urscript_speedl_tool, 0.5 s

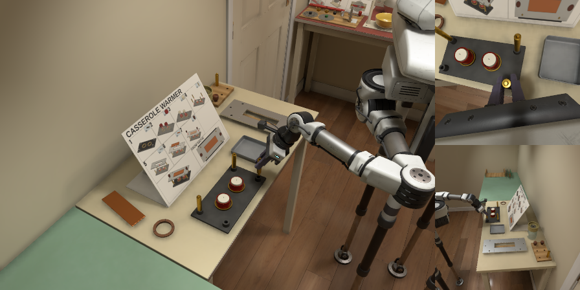R 131 918 944, -52 85 7, 14 0 99, 15. Base. Camera 1011, -1 66 75, 100 1 0

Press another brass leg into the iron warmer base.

speedl(in_tool([-0.009, -0.001, 0.014, 0.02, 0.01, 0.01]), a=5)
rq_move(254)
set_base([0.000, 0.000, 0.000])
